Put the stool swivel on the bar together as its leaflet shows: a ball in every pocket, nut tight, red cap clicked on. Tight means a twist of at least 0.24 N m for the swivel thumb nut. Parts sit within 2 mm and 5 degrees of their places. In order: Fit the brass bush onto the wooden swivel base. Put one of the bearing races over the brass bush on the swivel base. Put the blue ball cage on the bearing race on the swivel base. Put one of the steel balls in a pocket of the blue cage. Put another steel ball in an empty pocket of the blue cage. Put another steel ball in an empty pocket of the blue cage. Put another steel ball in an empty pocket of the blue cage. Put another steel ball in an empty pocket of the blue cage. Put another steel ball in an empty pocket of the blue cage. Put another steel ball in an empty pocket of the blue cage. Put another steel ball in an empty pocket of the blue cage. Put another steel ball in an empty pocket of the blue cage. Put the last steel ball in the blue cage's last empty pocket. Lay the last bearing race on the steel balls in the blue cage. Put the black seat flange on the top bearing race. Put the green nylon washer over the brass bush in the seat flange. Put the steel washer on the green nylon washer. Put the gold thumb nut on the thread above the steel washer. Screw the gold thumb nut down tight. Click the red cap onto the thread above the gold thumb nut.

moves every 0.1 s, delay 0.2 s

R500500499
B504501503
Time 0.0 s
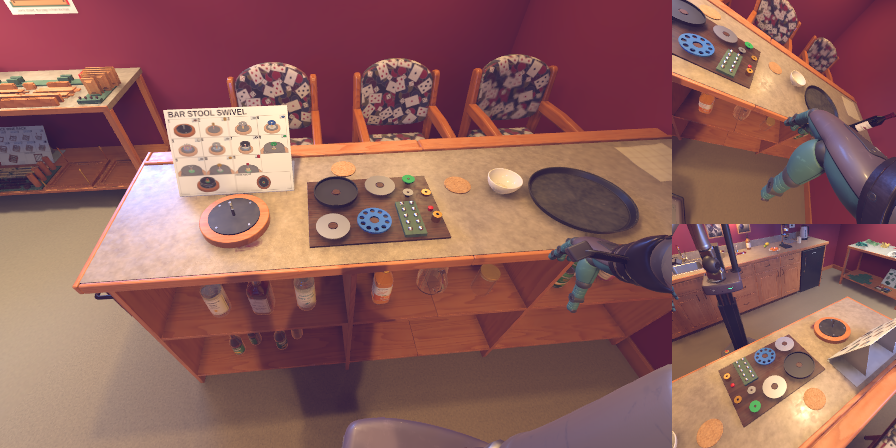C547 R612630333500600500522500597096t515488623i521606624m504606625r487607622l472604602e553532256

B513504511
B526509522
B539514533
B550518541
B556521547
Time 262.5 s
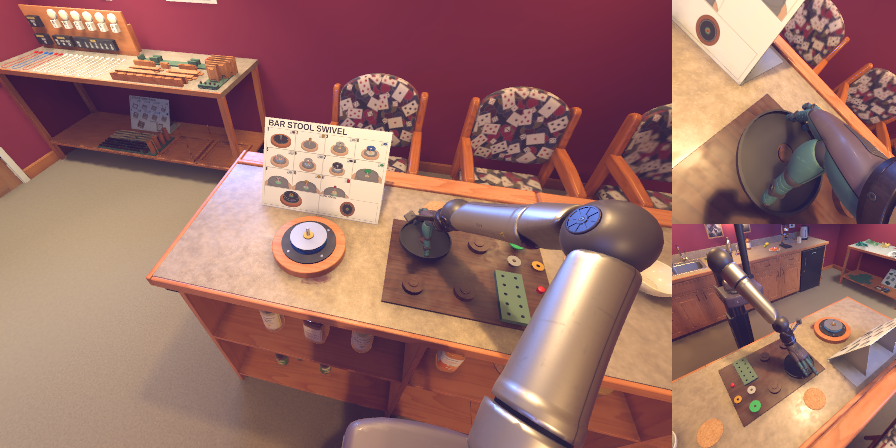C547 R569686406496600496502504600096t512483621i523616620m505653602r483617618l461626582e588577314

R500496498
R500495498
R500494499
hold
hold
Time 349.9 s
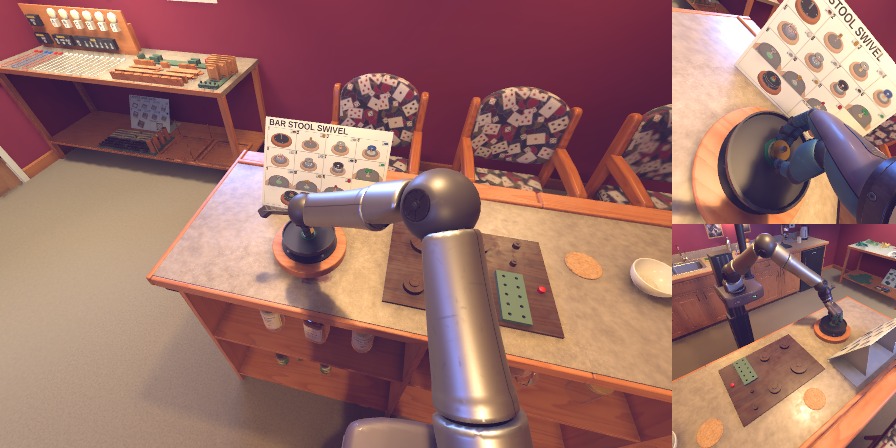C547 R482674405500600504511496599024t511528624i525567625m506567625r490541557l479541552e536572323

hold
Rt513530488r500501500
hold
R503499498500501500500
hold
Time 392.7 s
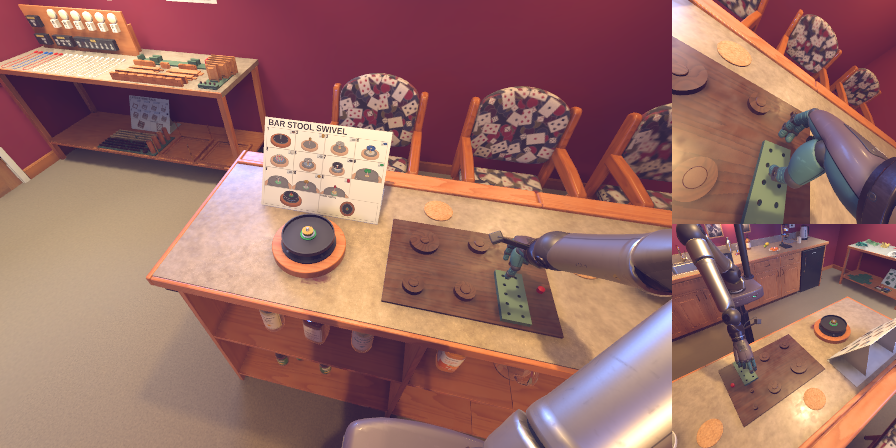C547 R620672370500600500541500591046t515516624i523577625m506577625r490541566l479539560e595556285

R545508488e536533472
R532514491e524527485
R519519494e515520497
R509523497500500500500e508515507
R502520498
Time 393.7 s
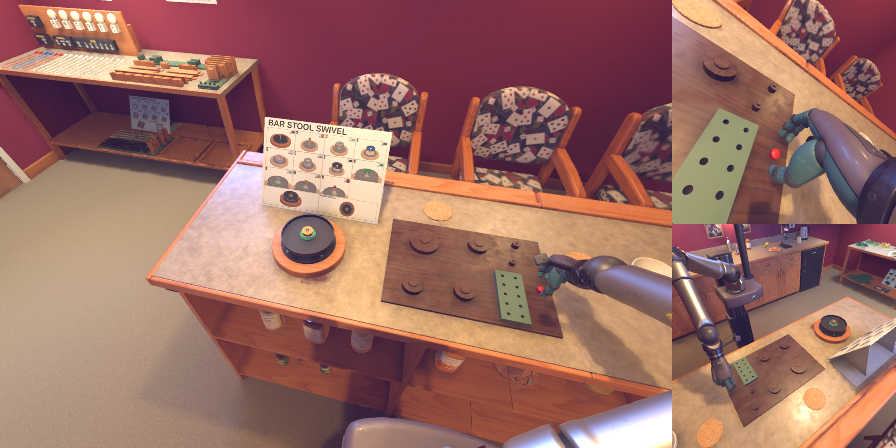C547 R643683364500600500540500591046t515516624i523577625m506577625r490541566l479539560e617575271

hold
R498499499
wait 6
R500506500t500506500i500495500m500495500
R502512500
R501516499i500495500m500495500
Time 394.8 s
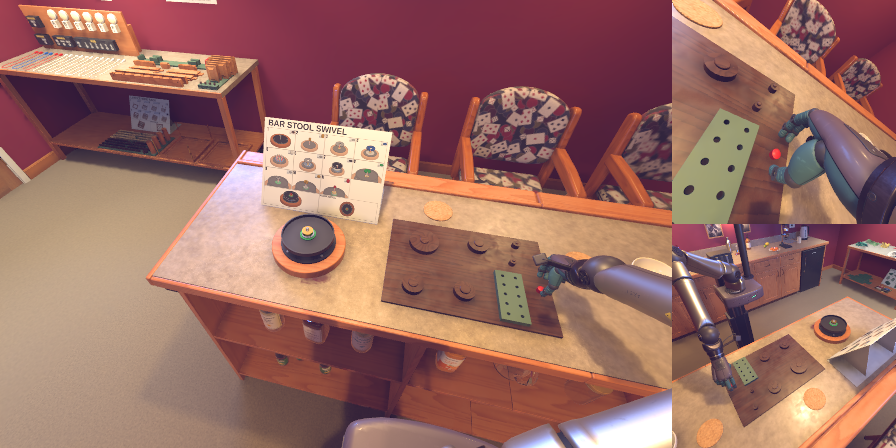C547 R643683364500600500540500591046t515516624i523577625m506577625r490541566l479539560e617575271

R500514499t500501500i501500500m500499500
R499509499t500505499i500498500m500497499r500500499l500500499
Rt500502500i500498500m500498500r500499500l500501500
Rt500504499m500497499l500500499
Rt500499500i501500500m500501500r500500501l500500501
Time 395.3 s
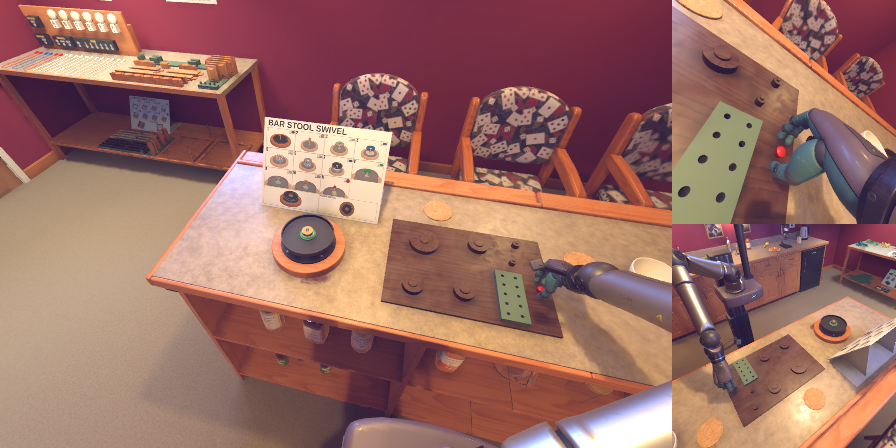C547 R643689364500600500540500591035t515523624i524573625m506572625r490541566l479539560e618578274

Ri500499500m500500501
Rm500500501
hold
Rt500505500i500494500m500494499
Rt500511500i500488500m500488499
Rm500489500
Rt500503500i500494500m500495500
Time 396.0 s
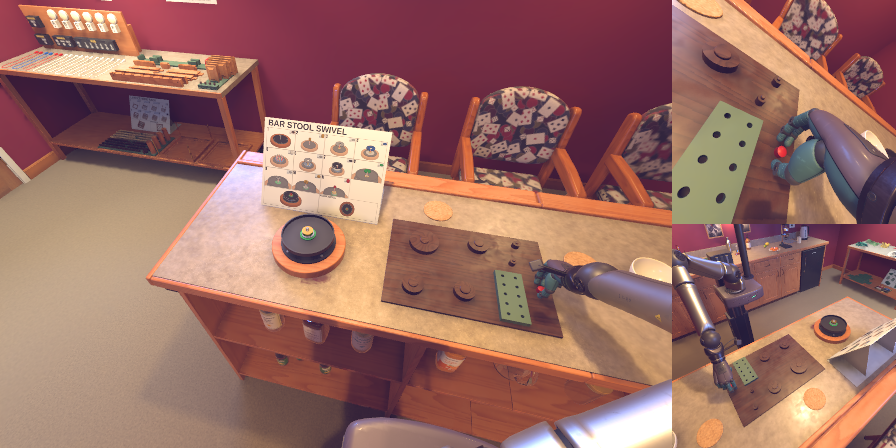C547 R644689364500600500540500591026t515526624i524567625m506567625r490540566l479539560e618578274

Rt500499500i500499500
Rt500504498i500498499m500498498r500500499l500500499
Rt501511497i499496498m499495498r500500497l501500497
Rt501514496i499494498m499494497
R499497499t500509498i499496499m500495498r500500497l501500497
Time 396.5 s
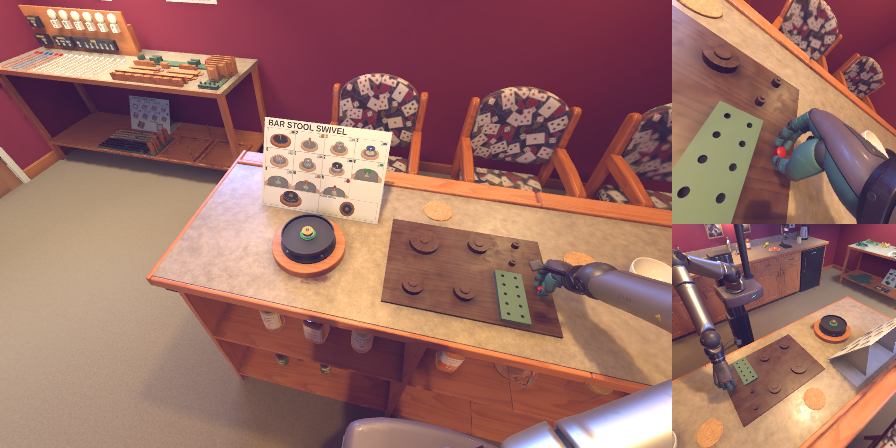C547 R644689364500600500540500591012t515532624i524558625m507560625r490540566l479539560e618578274

R499489499t500507498r500500497l501500497
R499480499
R497470499r500500497l500500498
R495465500500499500500r499500497l500500498e496487485
R489468502e493485490
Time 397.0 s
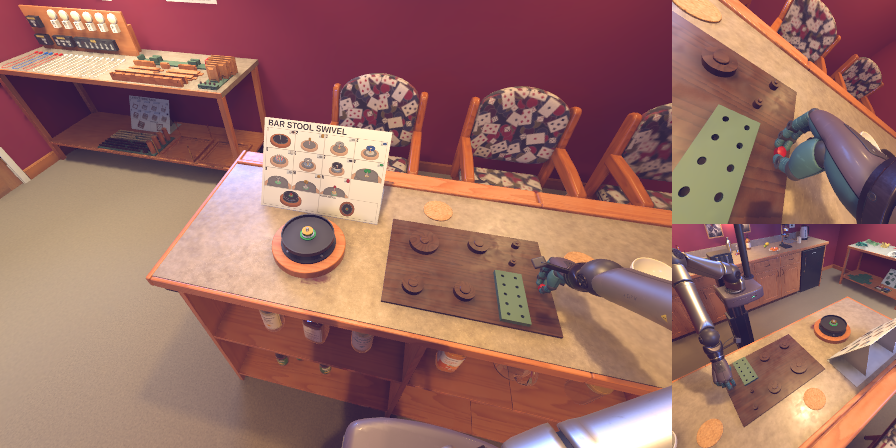C547 R644685364500600500540500591011t516533624i523557625m507560625r491540561l480539555e618577272

R481476504500498500500r500501497l500501498e490484497
R467485507500497500500e486483507
R455490510500495500500e480480516
R445493513500494500500t499507498i500497499r499501499l500501499e474476523
R439494514500493500500e469475527
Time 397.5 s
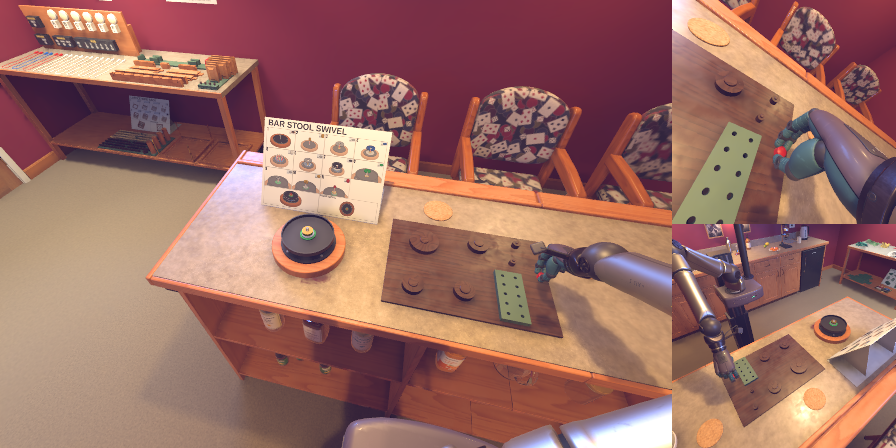C547 R636674366500600500538500593011t516533624i523557625m507560625r490541557l479540552e614570269

R435494515500493500500
R434494515500493500500r500502499l500501499
R434493515500493500500
R435493514500493500500e459482527
R435494514500493500500e459485525
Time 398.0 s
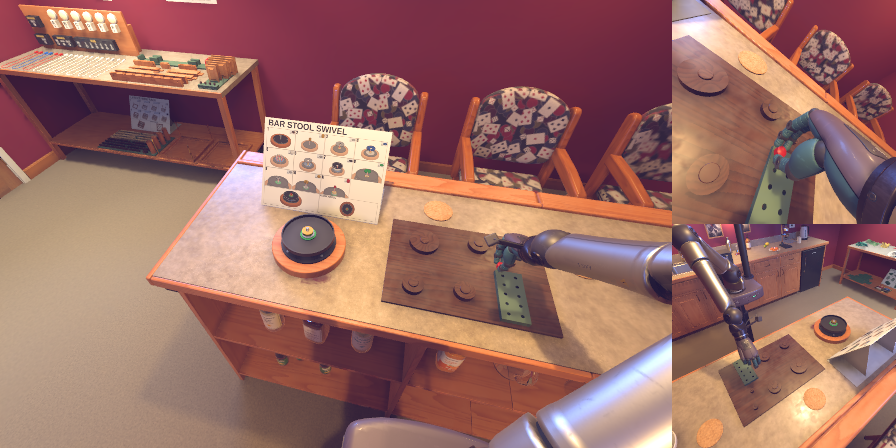C547 R609672373500600500528500596010t515533624i524557625m507560625r490542556l478542551e601559281

R435494514500493500500e461488523
R435494515500493500500e465491521
R435494515500493500500e469494519
R435494515500493500500e472497517
R435494515500493500500e476500516
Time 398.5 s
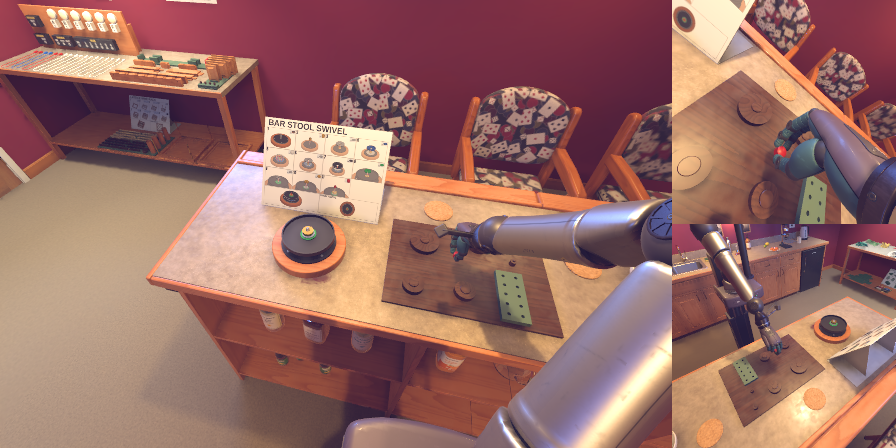C547 R581669380500600500518500598010t515533624i524557625m507560625r490543556l478542551e583552291

R436494514500493501500e479502516
R436494514500493501500e481503517
R436494514500493500500e482505517
R435493515500493500500e482507518
R435493515500493500500e482509519
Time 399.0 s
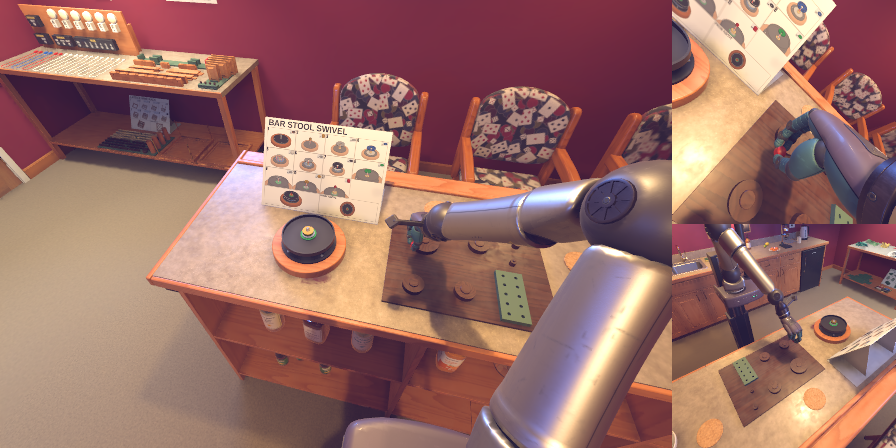C547 R553667387500600500507500600010t515533624i524557625m507560625r490543556l478542551e573552298

R436494515500493500500
R436494514501493500500
R437494514501493500500
R436493514501493501500
R436493515500493501500
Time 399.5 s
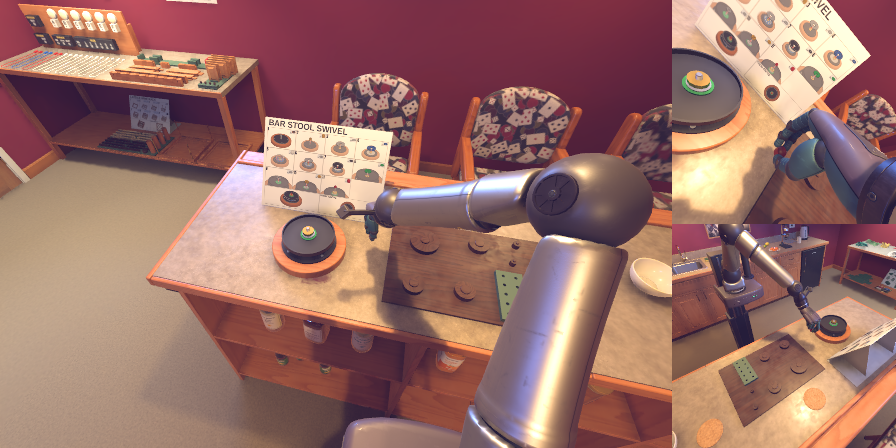C547 R524664394500600500496500600010t515533624i524557625m507560625r490543556l478542551e565556307

R436493515500493501500
R437494514500494500500
R441494513501494500500
R447495511501494500500
R461499509e477516513
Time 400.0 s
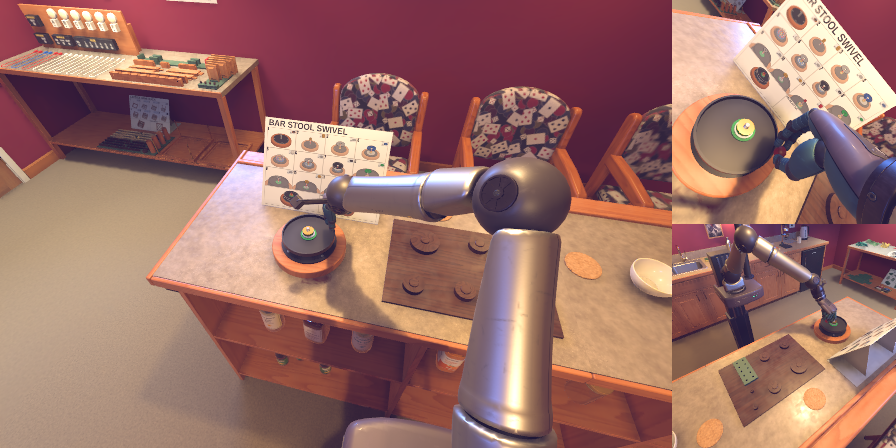C547 R496662401500600500486500599010t515533624i524557625m507560625r490543556l478542551e556563317

R473503506500497501500
R485510503
R493514500
R498512499501499500500
hold
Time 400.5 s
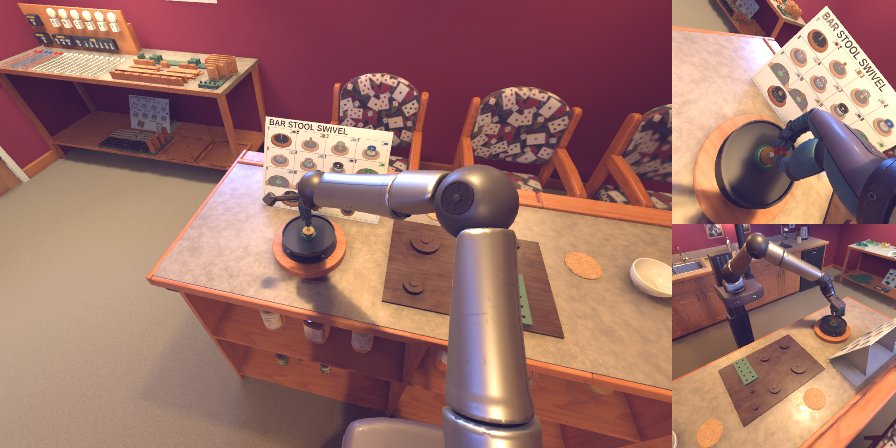C547 R482663405499600500481500598010t515533624i524557625m507560625r490543556l478542551e547570322

hold
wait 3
R502499498
R503499498
hold
hold
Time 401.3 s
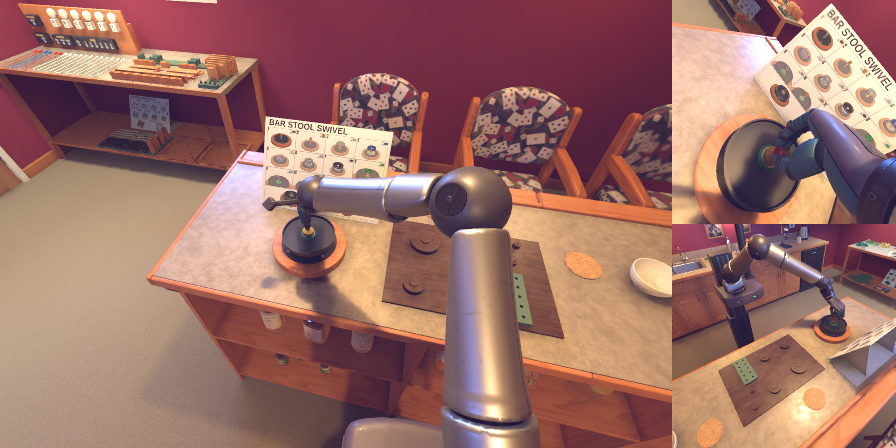C547 R481666405499600500480500598010t515533624i524557625m507560625r490543556l478542551e546572323

hold
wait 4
R500502499
R500506500501500499500
R500508499
R501508499
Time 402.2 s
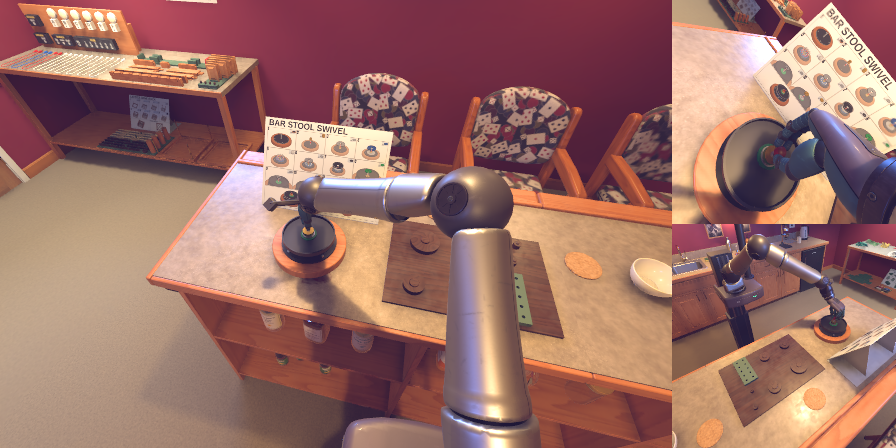C547 R481666405499600500480500598010t515533624i524557625m507560625r490543556l478542551e546572323

R501505499
Rt501508498i499497499m499494498
R501501499t501507498
Rt501508498i499498499m500495498
Rm500496498
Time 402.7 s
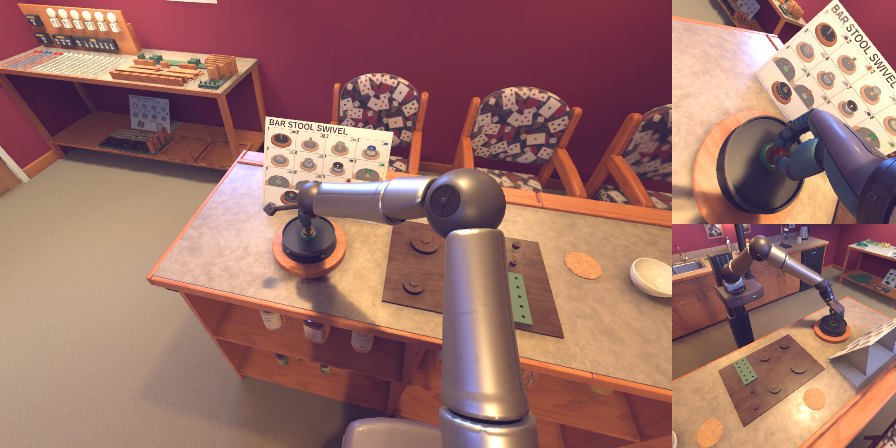C547 R481669405500600501480499598010t515532624i524556625m506559625r490543556l478542551e545573324

hold
hold
Rt500513495i499495498m500494497
Rt500518494i499493498m500492496
R501500499
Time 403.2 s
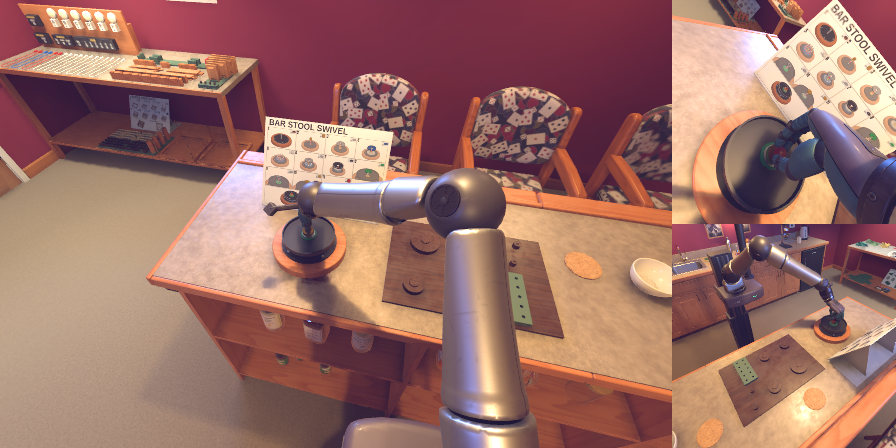C547 R481669405500600501480499598010t516532624i523557625m506559625r490543556l478542551e545573324

R501503499m499491496
R501505499501500501500
R501508499t500520493i498492497m499490496
R501508499t500523491i498491496m500489495
R501508499t501526490i498490496m500488495
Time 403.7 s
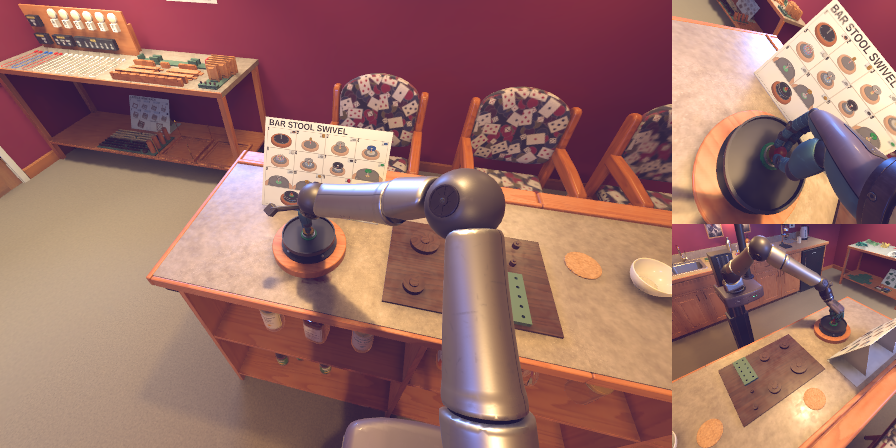C547 R481670405500600502480498598009t516533624i524556625m506558624r490543556l478542551e545573325

Rt501526489
hold
Ri498492497m499489495
hold
hold
